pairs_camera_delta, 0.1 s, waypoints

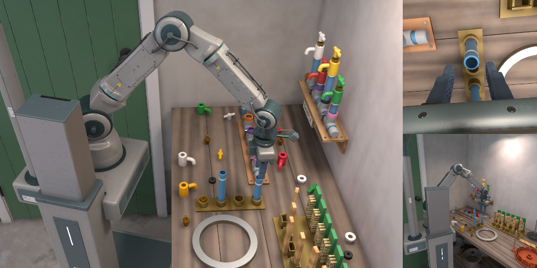R 189 114 1381, -1 76 64, 6 64 -76, 41. Base. Camera 1898, 1 -76 -64

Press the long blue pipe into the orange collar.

position x=+0 y=+4 z=-1 rotation rx=-0.3 ry=-0.2 rz=-0.1 | base forward=+0 left=+0 turn_left=+0.0
